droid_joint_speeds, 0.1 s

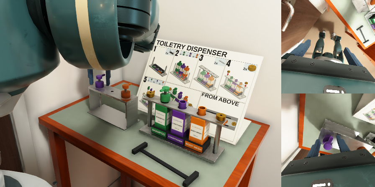R joints 70 3 -75 45 -114 85 40, 585 -44 888, 1 1 -100, 1 -100 -1, 53. L joints 167 9 -138 129 -20 49 -126, 279 74 1137, 0 0 -100, 0 -100 0, 110. Torso joints 453. Base. Camera -291 -303 1257, 90 10 -42, 12 -99 1

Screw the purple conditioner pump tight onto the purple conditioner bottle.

[0.00, -0.01, 0.00, -0.01, 0.00, 0.00, -0.01, 0.75, 0.00, 0.00, 0.00, 0.00, 0.00, 0.00, 0.00, 0.00, 0.000, 0.000, 0.000, 0.00]
